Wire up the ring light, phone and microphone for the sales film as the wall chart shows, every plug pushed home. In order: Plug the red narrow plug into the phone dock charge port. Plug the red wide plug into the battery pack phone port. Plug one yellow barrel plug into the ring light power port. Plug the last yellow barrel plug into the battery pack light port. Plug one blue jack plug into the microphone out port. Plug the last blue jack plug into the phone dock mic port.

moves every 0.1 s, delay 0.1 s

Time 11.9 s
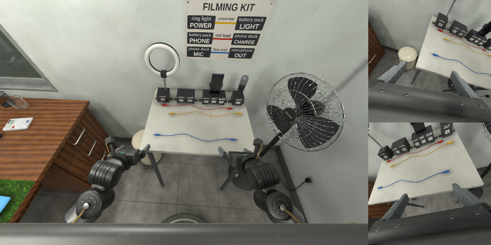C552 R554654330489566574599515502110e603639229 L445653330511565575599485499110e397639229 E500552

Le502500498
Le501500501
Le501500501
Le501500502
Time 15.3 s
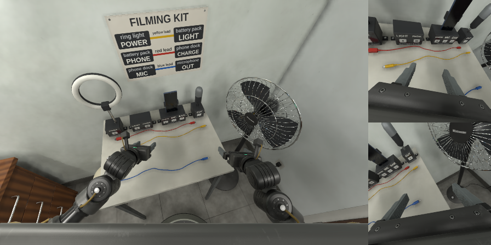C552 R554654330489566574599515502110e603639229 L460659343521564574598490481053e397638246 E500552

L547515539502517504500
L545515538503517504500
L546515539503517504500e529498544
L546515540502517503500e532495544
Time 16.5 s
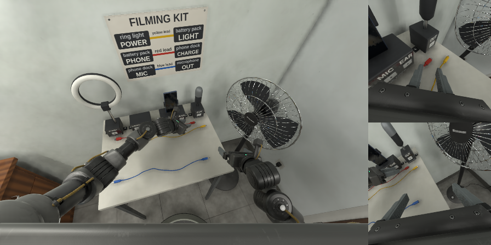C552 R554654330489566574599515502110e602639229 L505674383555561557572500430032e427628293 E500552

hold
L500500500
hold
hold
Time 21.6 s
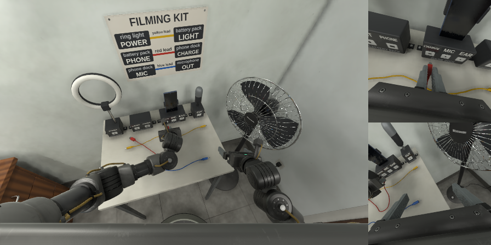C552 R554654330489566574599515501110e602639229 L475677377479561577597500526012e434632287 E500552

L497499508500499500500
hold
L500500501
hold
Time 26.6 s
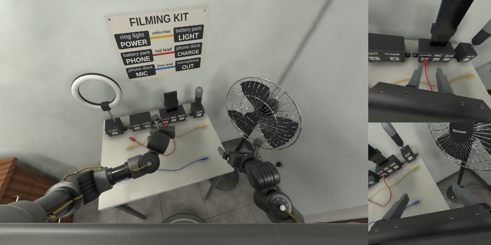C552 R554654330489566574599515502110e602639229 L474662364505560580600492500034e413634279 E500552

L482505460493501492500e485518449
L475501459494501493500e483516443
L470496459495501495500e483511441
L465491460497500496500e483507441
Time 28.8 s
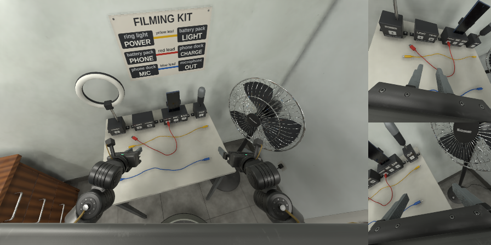C552 R553654330489566574599515502110e602639231 L445654330511566574599485499034e398639226 E500552

B500500559
R499499501 B500500567
B500500573
B500500578
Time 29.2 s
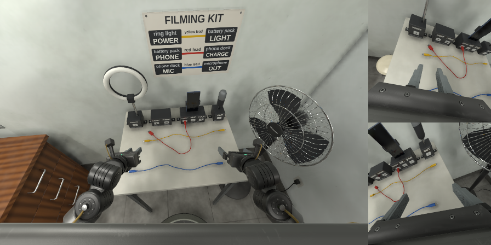C552 R553654330489566574599515502110e601639232 L445654329511566574599484499034e397639225 E500552

B500500580
R499500500 L499500500 B500500579
B500500578
B499500574
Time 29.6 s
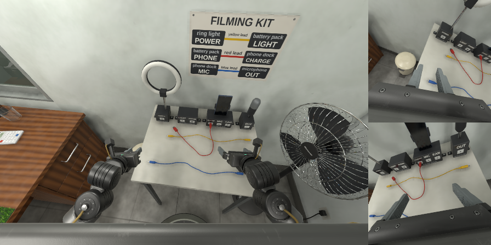C552 R553654330489566574599515502110e601639229 L445654329511566574599484499034e396638228 E500552

B499500567
B500500557
R501500499 L501499500 B500500548
B500500537
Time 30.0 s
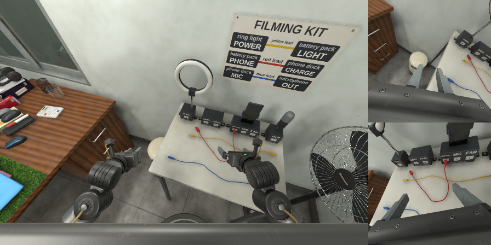C552 R553654330489566574599515501110e601639229 L445653329511566574599484499034e396638228 E500552

L501500501 B500500524
R501500499 L501500500 B500500511
hold
L501500500
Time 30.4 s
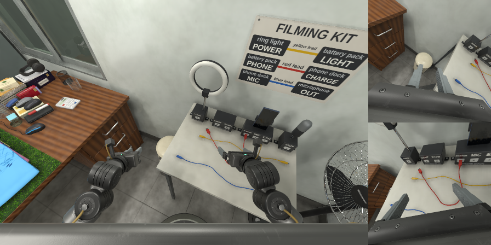C552 R554654330489566574599515502110e602639229 L445654329511566574599484499034e397639228 E500552

hold
hold
hold
R496505509501498499460
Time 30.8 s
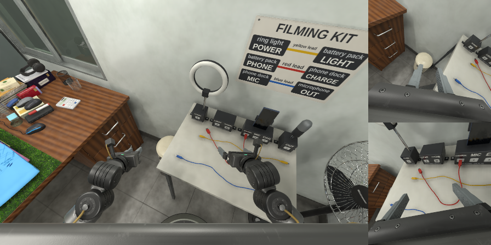C552 R553654330489566574599515502110e602639229 L445654330511566574599485499034e397639228 E500552

R492511519501495497460
R488518531502492495460
R484523540502490493460
R480527546502488493460
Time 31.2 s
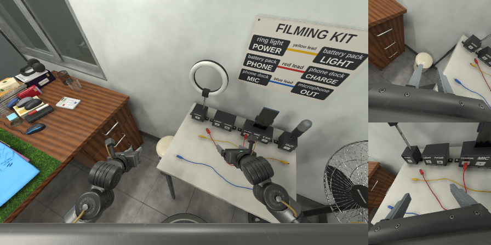C552 R549660341486565575599508511077e606637242 L445653330511566574599485499034e397639228 E500552

R478527547502487493460e489500541
R480526546503487495471
R482524542502488497500
R486519532501491499500
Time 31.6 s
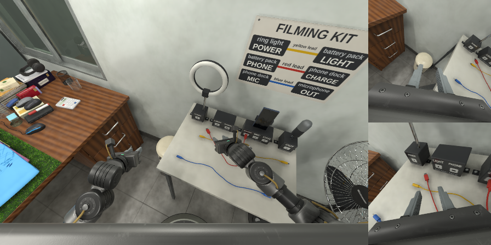C552 R542669358480563575597500526033e602637258 L445654330511566574599484499034e398639228 E500552

R490513521500494500500
R494507510
R498502505
R500500501500499500500
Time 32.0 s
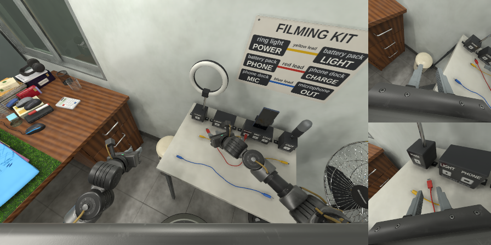C552 R539674365475563573595500533033e599636263 L445654329511566574599484499034e397639228 E500552

R500500500
hold
hold
hold
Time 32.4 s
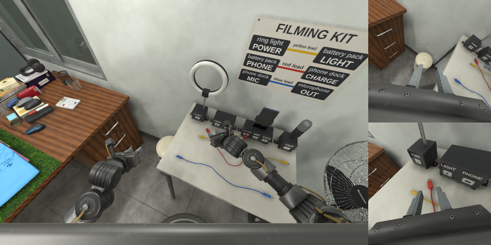C552 R538674366474563573594500533033e599636263 L445654329511566574599485499034e397639228 E500552

hold
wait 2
R498504506
R495509512
R493514518501500500500
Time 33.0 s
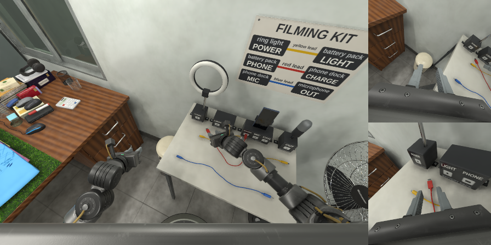C552 R538676368474563573594500533033e598636266 L445654330511566574599485499034e397639228 E500552

R493516519
R495515517
R496513513
R497511509
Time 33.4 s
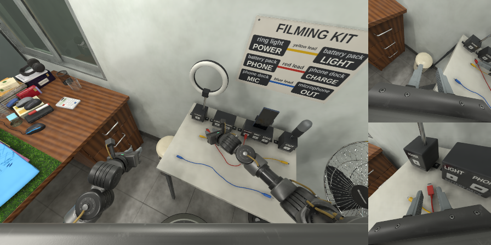C552 R536681374474563573594500533033e593636270 L445654329511566574599484499034e398639228 E500552

R498508507
hold
hold
hold
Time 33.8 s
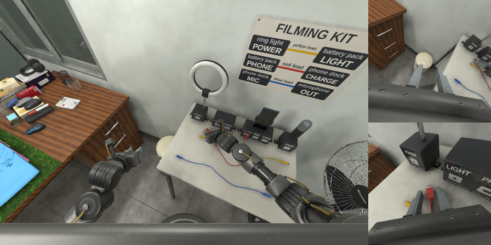C552 R535684376474563574594500533033e591636272 L445654330511566574599484499034e397639228 E500552

hold
R500500500
R500500500500500500466
hold
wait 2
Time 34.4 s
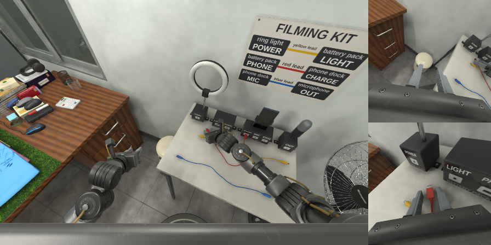C552 R535684376474563574594500533022e591636272 L445654330511566574599484499034e397639228 E500552

hold
hold
R500498499500501500500
R500490494500504501500e498504492
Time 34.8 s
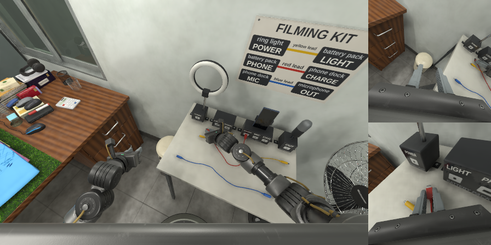C552 R535684376474563574594500533015e591636272 L445654330511566574599484499034e397639228 E500552

R501480488500508501500e498507485
R508473480500516500500e498508480
R517472475500523500500e502505485
R526482473500528500500e507499497
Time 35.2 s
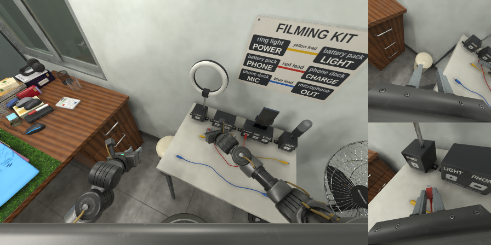C552 R538674369489563577599501514015e591639265 L445654330511566574599484499034e397639228 E500552

R533494477500529500500e508493513
R535505486500528499500e502490526
R534509496500527499500e495488533
R529512508500523499500e488490531
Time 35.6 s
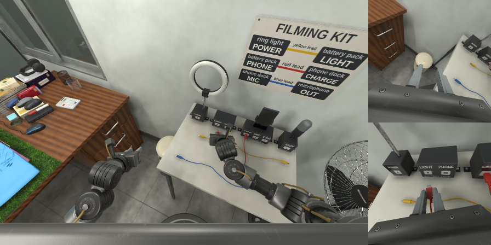C552 R549674363514563577598501481015e593635273 L445653330511566574599485499034e397639228 E500552

R524511517500519499500
R516508519499511500500
R510504516500505500500
R506501509
